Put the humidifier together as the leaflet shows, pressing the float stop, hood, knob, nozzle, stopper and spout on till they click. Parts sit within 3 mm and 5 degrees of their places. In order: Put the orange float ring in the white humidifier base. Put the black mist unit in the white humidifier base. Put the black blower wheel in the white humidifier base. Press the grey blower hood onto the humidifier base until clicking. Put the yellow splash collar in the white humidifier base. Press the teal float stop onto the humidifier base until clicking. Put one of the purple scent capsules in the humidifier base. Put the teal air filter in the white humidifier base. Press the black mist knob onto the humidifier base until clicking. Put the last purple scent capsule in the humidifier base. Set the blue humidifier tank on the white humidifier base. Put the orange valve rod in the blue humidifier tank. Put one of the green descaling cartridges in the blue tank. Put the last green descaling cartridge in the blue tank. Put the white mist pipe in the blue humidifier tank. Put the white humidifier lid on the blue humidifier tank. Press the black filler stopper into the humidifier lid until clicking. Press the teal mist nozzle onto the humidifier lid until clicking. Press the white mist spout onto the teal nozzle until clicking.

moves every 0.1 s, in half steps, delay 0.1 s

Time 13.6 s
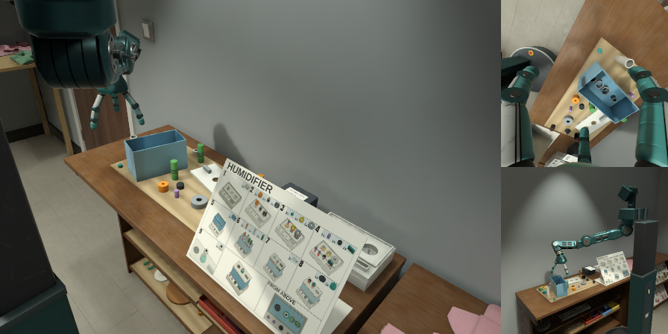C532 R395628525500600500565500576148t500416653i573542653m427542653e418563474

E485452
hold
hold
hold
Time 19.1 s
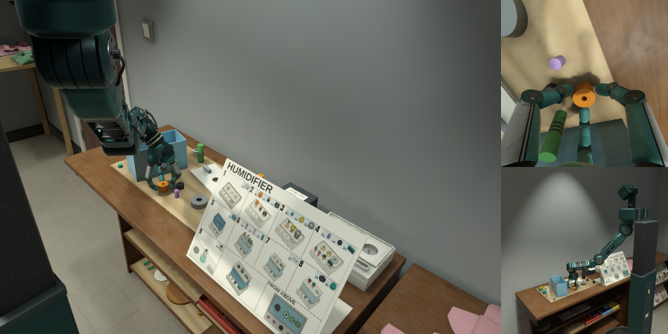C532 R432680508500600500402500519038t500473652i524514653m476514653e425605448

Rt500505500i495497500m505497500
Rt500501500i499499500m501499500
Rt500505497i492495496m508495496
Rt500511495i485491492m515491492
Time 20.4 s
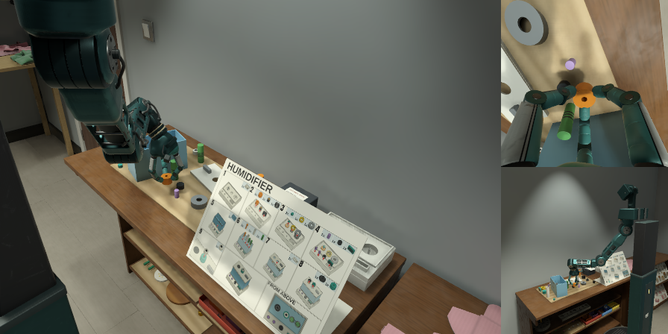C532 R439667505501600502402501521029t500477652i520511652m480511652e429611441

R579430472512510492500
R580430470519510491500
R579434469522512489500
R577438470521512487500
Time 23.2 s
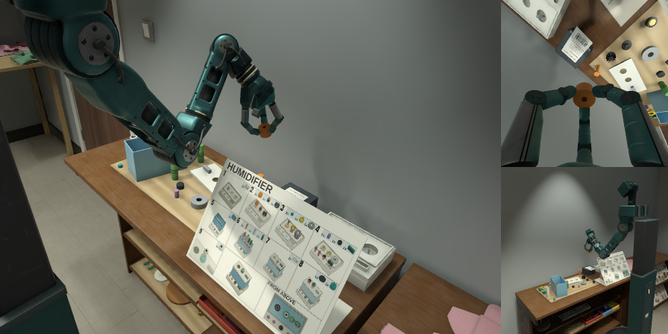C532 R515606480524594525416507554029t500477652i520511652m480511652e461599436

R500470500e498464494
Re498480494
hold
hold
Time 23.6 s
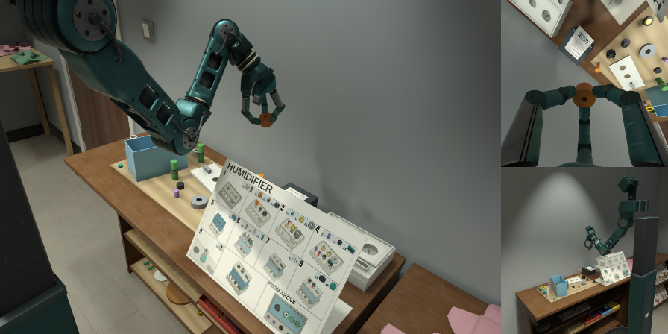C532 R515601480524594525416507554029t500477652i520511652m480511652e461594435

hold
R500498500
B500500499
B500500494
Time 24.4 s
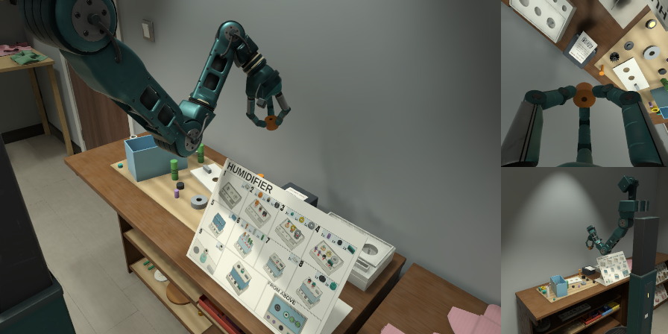C532 R522601473526594523420507560029t500477652i520511652m480511652e465594433

Ri482489490m518488490 B500500447
Ri482489490m518488490 B500500439
Ri483489490m518488490 B500500432
R501500498i483489490m518488490 B500500428
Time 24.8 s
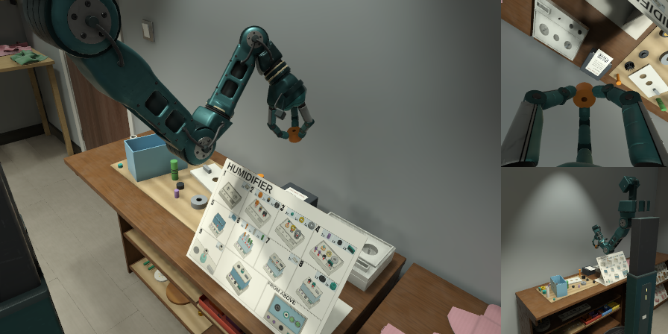C532 R537601453529594518432507573029t500477652i520511652m480511652e474595424

Ri483489490m518488490 B500500424
Ri483489491m518488490 B500500421
Ri483489491m518488490 B500500418
Ri483489491m518488490 B500500418
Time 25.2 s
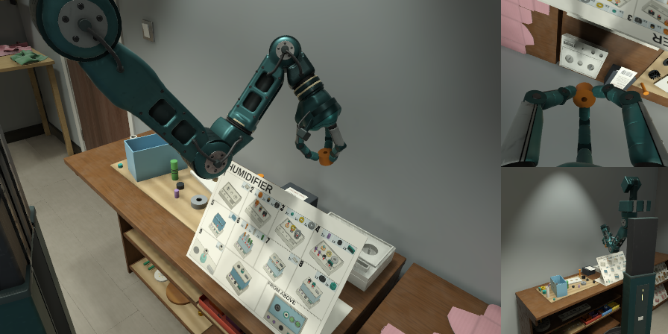C532 R551601424533594511451507587029t500477652i520511652m480511652e483595410

Ri483489491m518488490 B500500420
Ri483489491m518488490 B500500422
Ri483489491m518488490 B500500426
Ri483489491m518488490 B500500430
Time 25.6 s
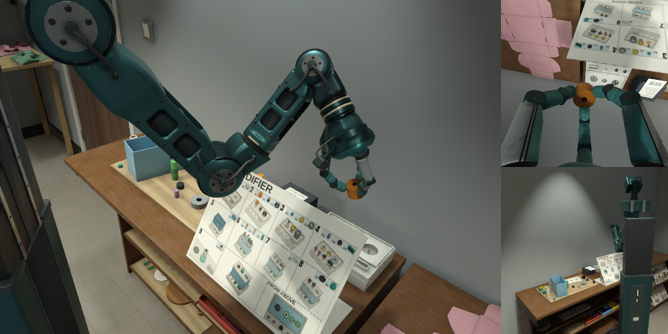C532 R559601392534594503472507596029t500477652i520511652m480511652e489595394

Ri483489491m518488490 B500500437
Ri483488491m518488490 B500500444
Ri483488491m518488490 B500500453
Ri483488491m518488490 B500500462
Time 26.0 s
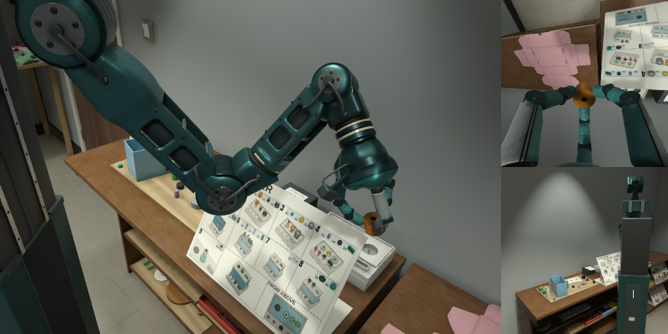C532 R559601368534594497489507599029t500477652i520511652m480511652e491595382

R500498502i483488491m518488490 B500500471
Ri483488491m518488490 B500500481
R500500504i483488491m518488490 B500500491
Ri483488491m518488490 B507500498
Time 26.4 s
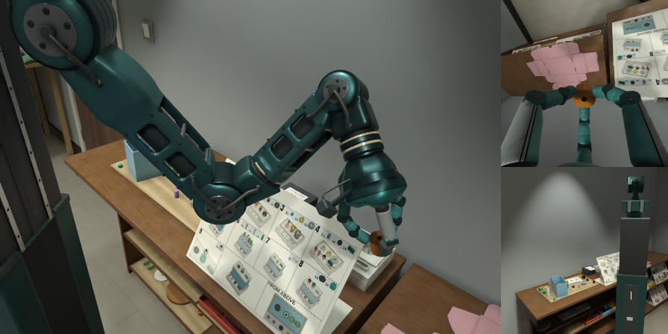C532 R558601360534594495495507600029t500477652i520511652m480511652e491594378

Ri483488491m518488490 B520500501
Ri483488491m518488490 B536500501
Ri483488491m517488490 B548500501
Ri483488491m517488490 B554500501
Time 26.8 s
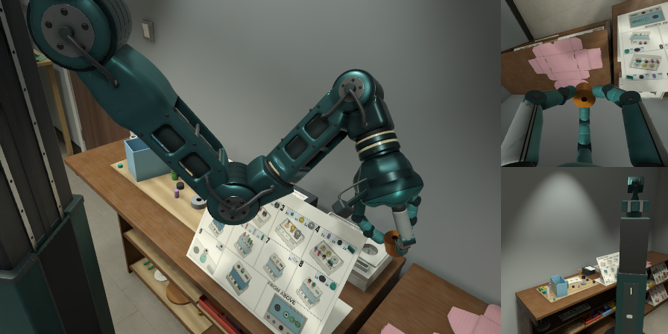C532 R570600359535594495495507600029t500477652i520511652m480511652e504595377

Ri483488491m517488490 B553500501
Ri483488490m517488490 B547500500
Ri483488490m517488490 B535500500
Ri483488490m517488490 B519500500
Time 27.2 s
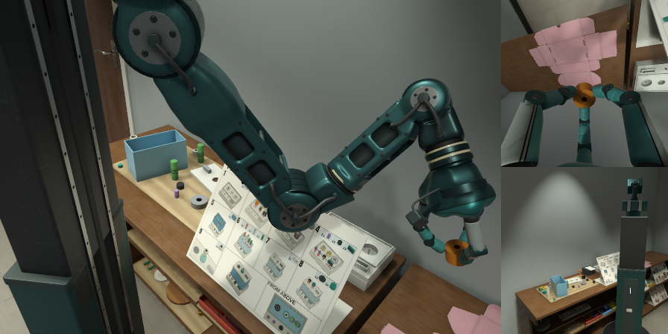C532 R593601357534594495495507600029t500477652i520511652m480511652e524594375

Ri483488491m517488490 B505500503
Ri483488491m517488490 B499500510
Ri483488491m517488490 B499500521
R498500502i483488491m517488490 B500500532
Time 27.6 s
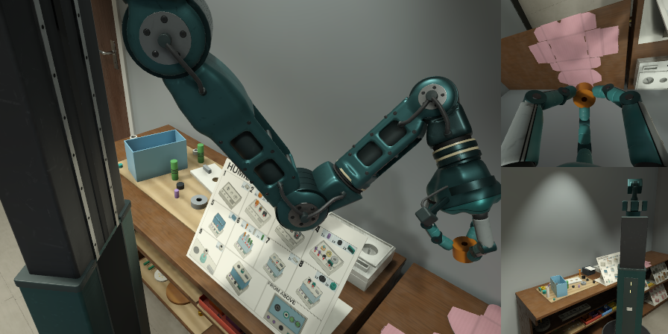C532 R593600361534594496492507599029t500477652i520511652m480511652e526594377

R506502504i483488490m517488490 B500500542
R506502504i483488490m517488490 B500500550
Ri483488491m517488490 B500500558
R496498502500498500500i483488491m517488490 B500500566
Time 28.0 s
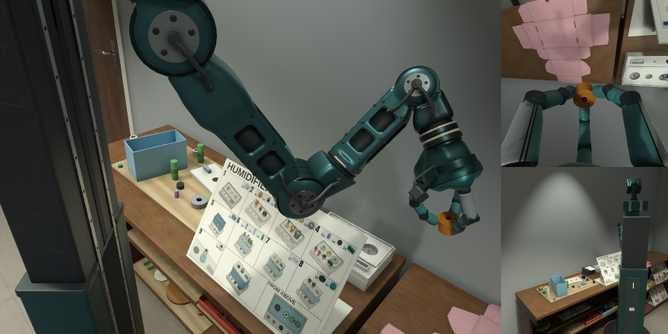C532 R594601381534594501478507597029t500477652i520511652m480511652e524594388

Ri483488491m517488490 B500500572
Ri483488491m517488490 B500500575
Ri483488490m517488490 B500500579
Ri483488490m517487490 B500500581
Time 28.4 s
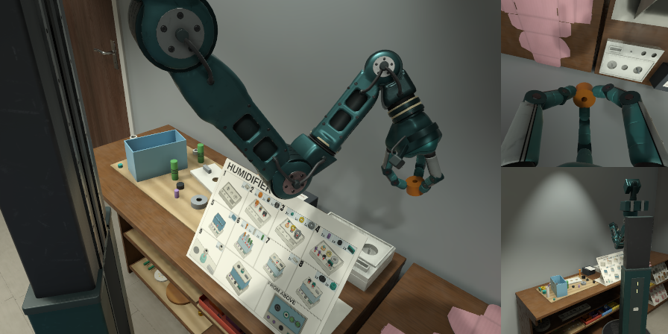C532 R589601412533594509456507590029t500477652i520511652m480511652e520594403

R499500502i483488491m517487490 B500500581
Ri483488491m517487490 B500500580
Ri483488491m517487490 B500500578
Ri483488491m517487491 B500500574
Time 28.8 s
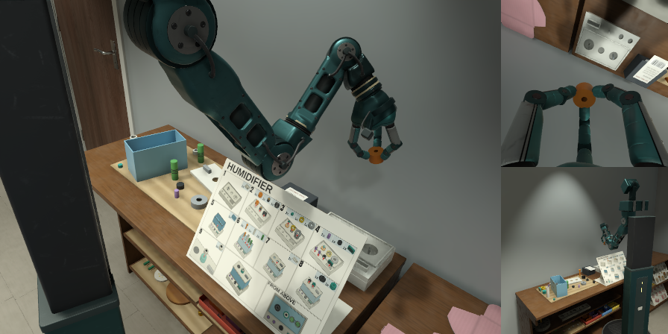C532 R576601443530594516436507577029t500477652i520511652m480511652e511594417

R501500498i483488491m517487491 B500500568
Ri483488491m517487490 B500500562
Ri483488491m517487490 B500500555
Ri483488491m517487490 B500500546
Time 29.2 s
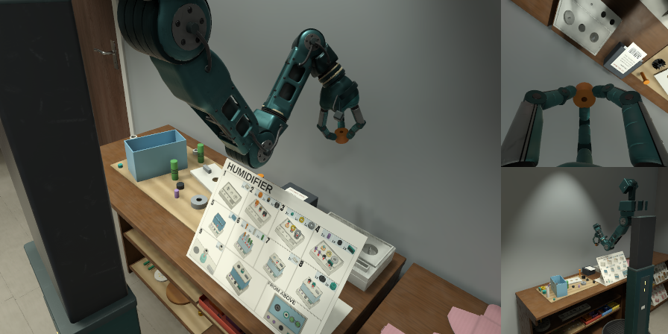C532 R561601465526594522423507563029t500477652i520511652m480511652e502594427

R500500497i483488491m517487490 B500500536
Ri483488491m517487490 B500500527
R503500497i483488491m517487490 B500500516
Ri483488491m517487490
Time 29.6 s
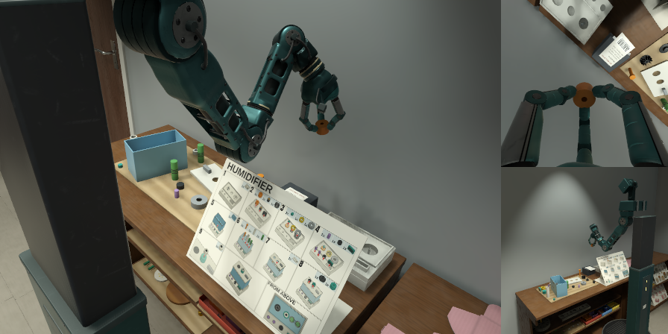C532 R553601473525594524418507556029t500477652i520511652m480511652e497595431

Ri483487491m517487490
Ri483487491m517487490
Ri483487491m517487490
Ri483487490m517487490
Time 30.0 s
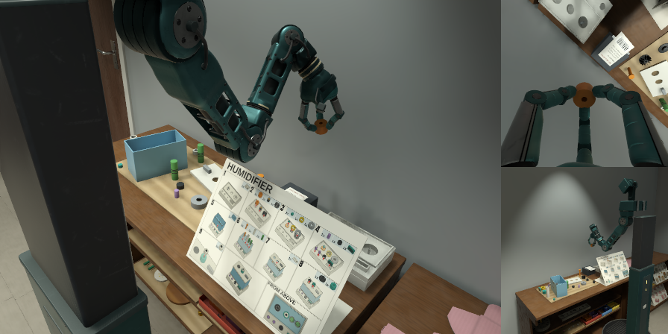C532 R553601473524594524418507556029t500477652i520511652m480511652e497595431

Ri483487490m517487490
Ri483487490m517487490
Ri483487490m517487490
Ri483487490m517487490
Ri483487490m517487490
R501502499i484487490m517487490
R507516490499502501500i484487491m517487490
R518532481497504506500i484487491m517487490
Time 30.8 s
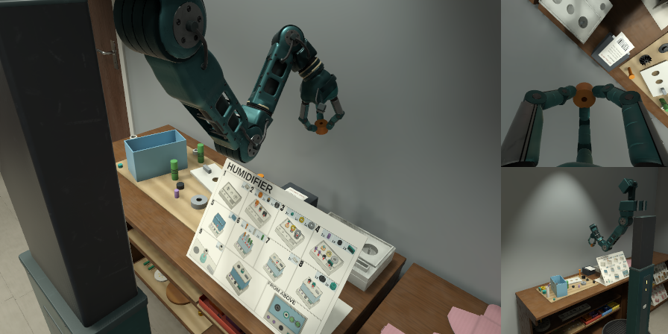C532 R554603472524594523418507557029t500477652i520511652m480511652e498595430

R526556473493504510500i484487491m517487490
R532576467490506512500i484487491m517487490
R532588464488510517500i484487491m517487490
R532592464487510518500i484487491m517487490
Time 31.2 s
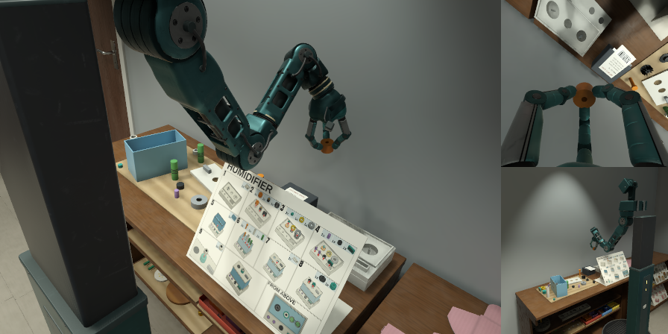C532 R560617465516597516420503561029t500477652i520511652m480511652e500597425

R532596464487510515500i484487491m517487490
R532598464487510515500i484487491m517487490
R529598467488510514500i484487491m517487490
R529596470488508511500i484487491m517487490
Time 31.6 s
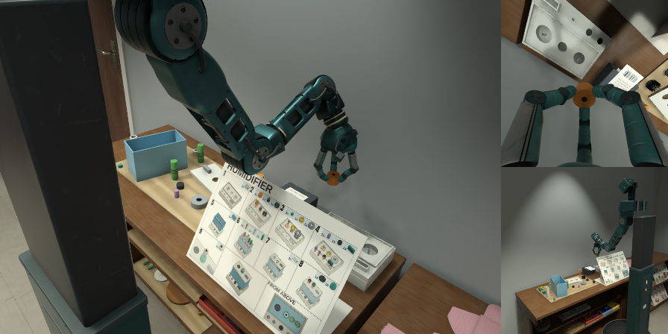C532 R566639458504600505425500566029t500477652i520511652m480511652e503596422

R526596473491506508500i484487491m517487490
R521588478494504505500i484487491m517487490
R512570486i484487491m517487490
R504550493499502499500i484487491m517487490
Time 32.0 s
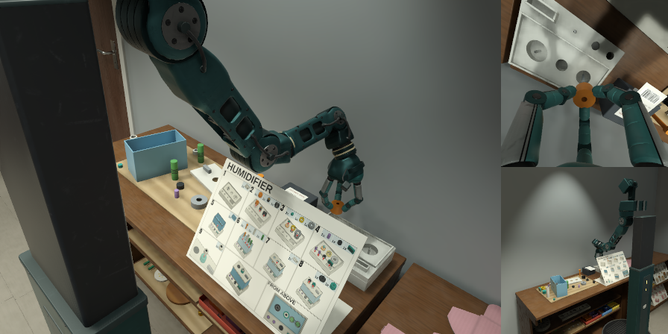C532 R570657453499600500427499568029t500477652i520511652m480511652e507594422

R501528499i484487491m517487490
R501512501i484487491m517487490
Ri484487491m517486490
R500500500i484487491m517486490
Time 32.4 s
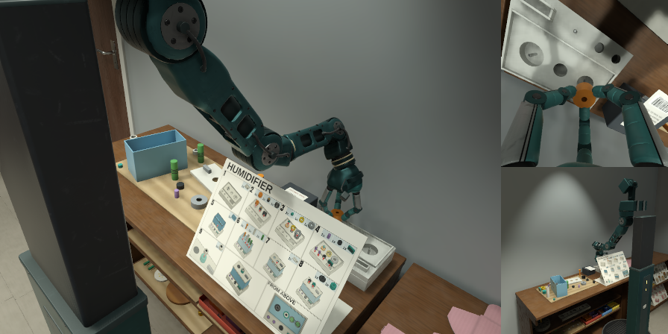C532 R571661452500600500427500569029t500477652i520511652m480511652e508594423

Ri484487491m517486490
Ri484487491m517486490
Ri484487491m516486490
Ri484487491m516486490
Ri484487491m516486490
R499504501i484487491m516486490
R497510503i484487491m516486490
R499512501i484487491m516486490
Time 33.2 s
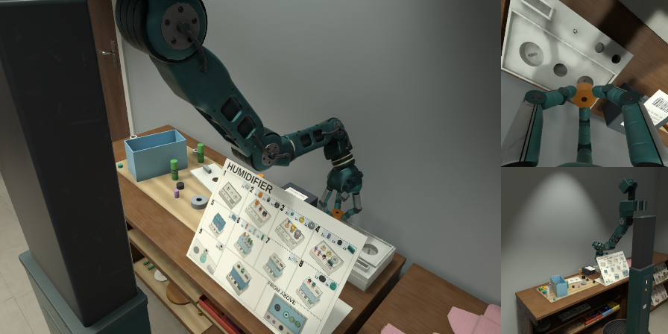C532 R570662453500600500427500569029t500477652i520511652m480511652e508594423

R500510500i484487491m516486490
R500510500i484487491m516486490
R500510500i484487491m516486490
R500512500i484487491m516486490
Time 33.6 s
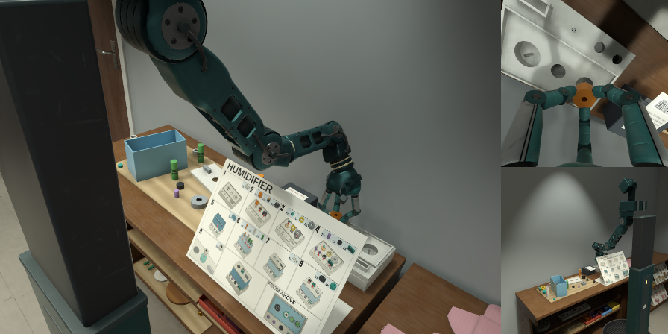C532 R570664453500600500427500569029t500477652i520511652m480511652e508593423

R500510500i484487491m516486490
R500510500i484487491m516486490
R500510500i484487491m516486490
R500512500i484487491m516486490
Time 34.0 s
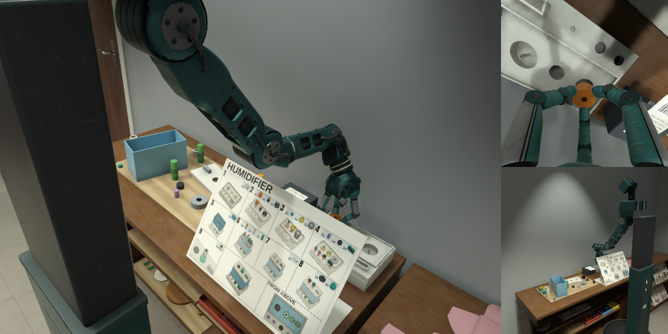C532 R570667453500600500427500569029t500477652i520511652m480511652e509593424

R500512500i484487491m516486490
R500510500i484487491m516486490
R500510500i484487491m516486490
R500512500i484486491m516486491
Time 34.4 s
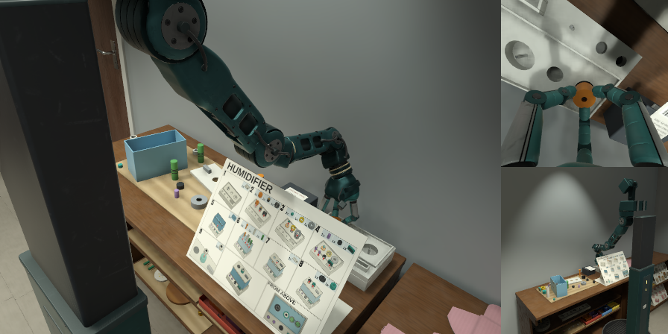C532 R570669453500600500427500569029t500477652i520511652m480511652e509592424

R500512500i484486491m516486491
R500510500i484486491m516486490
R500510500i484486491m516486490
R500510500i484486491m516486490
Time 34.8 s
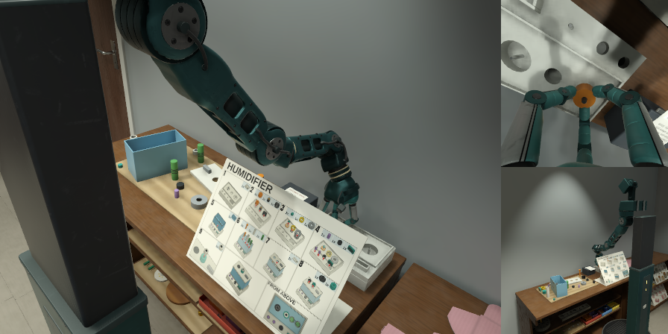C532 R570672453500600500427500569029t500477652i520511652m480511652e510591425

R500510500i484486491m516486491
Ri484486491m516486491
Ri484486491m516486491
Ri484486491m516486491
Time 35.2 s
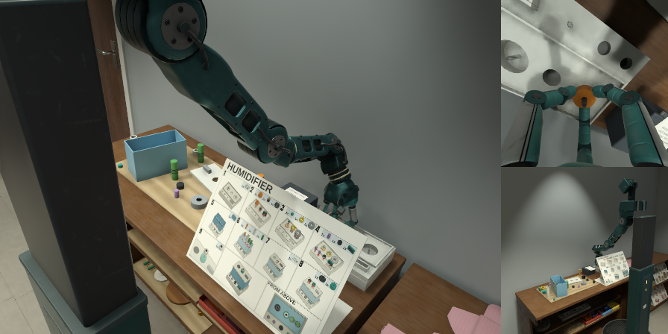C532 R570673453500600500427500569029t500477652i520511652m480511652e511591425

Ri484486491m516486491
Rt500510496i489490494m511490494
Rt500503499i497497499m503497499
R500500500t500499500i501500500m499500500
Rt500499500i501501500m499501500
Rt500498500i501501500m499501500
Rt500498500i502501500m498501500
Rt500495500i506503500m495503500
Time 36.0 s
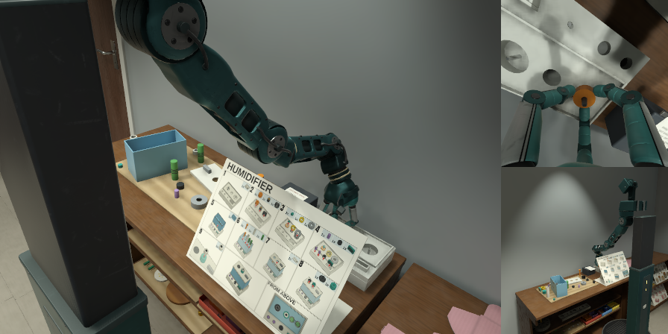C532 R570673453500600500427500569034t500474652i521512652m478512652e511591425

R500498500i507504500m494504500
R500492500i506504500m494504500
R497474503i503501500m497502500
R487456507499500501500i500500501m500500501
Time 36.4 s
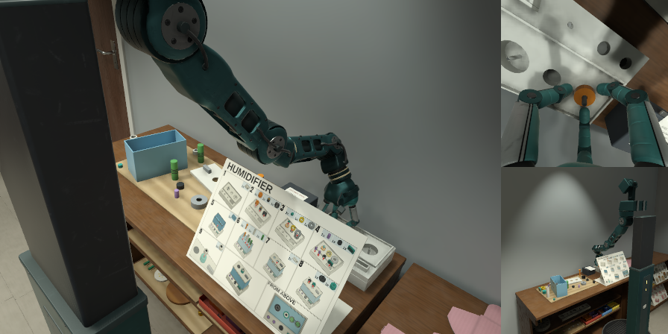C532 R570670453500600500428500569047t500469652i528516652m472516652e510592424

R467444520496500501500t500499500i499499500m501499500
R444444533494500503500
R422460548494502503500
R409482558494504500500
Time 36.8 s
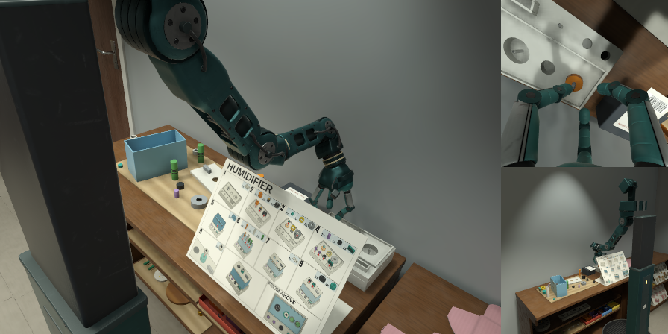C532 R562660458499600497428501569046t500469652i527516652m473516652e502595425

R404494562494504500500
R403502560497504500500
R403506557500506500500
R403508557500510500500
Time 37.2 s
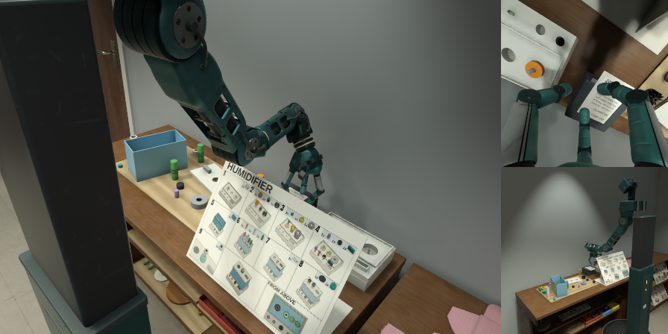C532 R538660472500600495431504572046t500469652i527516652m473516652e493596431

R405510556503512500500
R405512556504516502500
R405512556506522503500
R405512556510528505500
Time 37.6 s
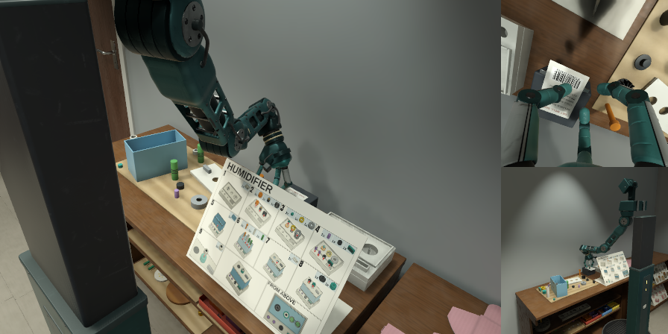C532 R520662483500600497438503578046t500469652i527516652m473516652e486593439

R403518555512534508500
R406520549511542509500
R414520539510548507500
R420518528508554506500
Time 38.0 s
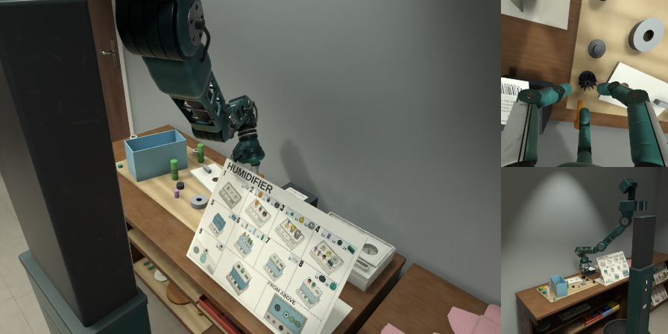C532 R500665494497600504462495592046t500468652i527516652m473516652e481588447

R427514519504558504500
R434508515501558504500
R443504512501558504500
R449502509501556504500
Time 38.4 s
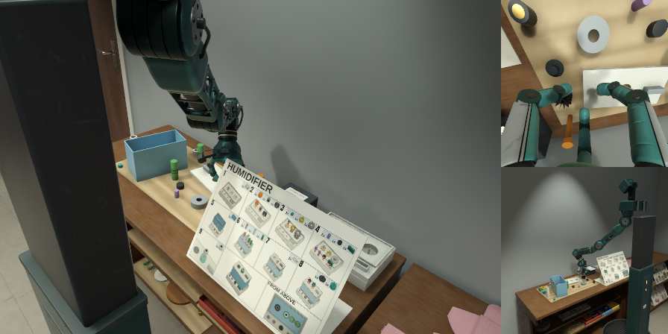C532 R484668498497600508503492600046t500468652i527516652m473516652e477585450

R454500507498556504500
R460496504498558504500
R467492500498558504500
R473490495498556504500
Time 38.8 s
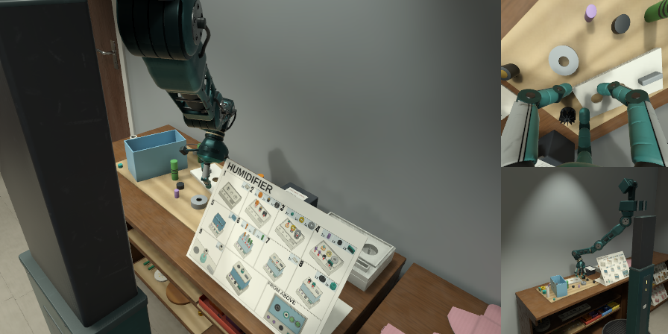C532 R475668500499600508544493589046t500468652i527516652m473516652e476587448

R479486492498556504500
R483484488500556503500
R489482483500558503500
R491480476499558501500
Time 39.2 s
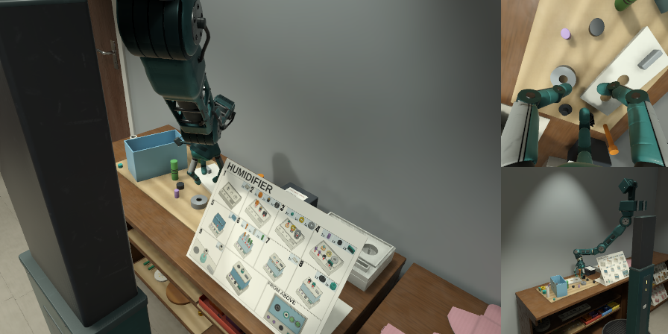C532 R470664498500600507577495564046t500468652i527516652m473516652e475595439

R493478469499556501500
R494478464499556501500
R497478462499558501500
R499478457499558501500
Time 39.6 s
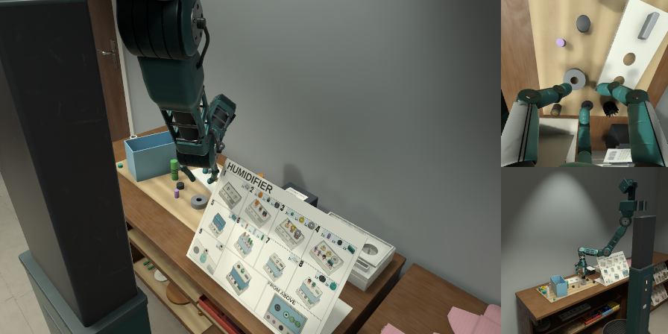C532 R469659490503600506598496520046t500468652i527516652m473516652e474603425

R502480455499556501500
R503482453500556500500
R505486452500556497500
R507492449500558497500
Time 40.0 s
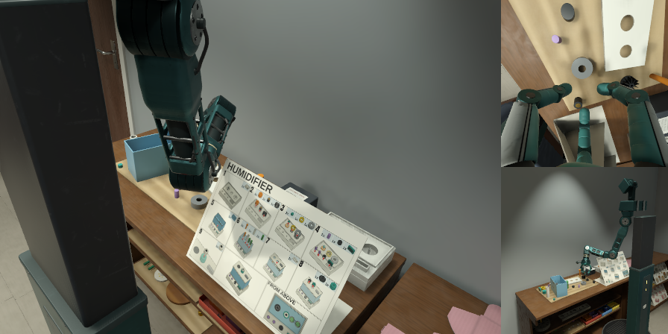C532 R469655481504600504599497484046t500468652i527516652m473516652e472609410

R510502449502558496500
R513510450503556494500
R514520451504554493500
R516534455505554490500
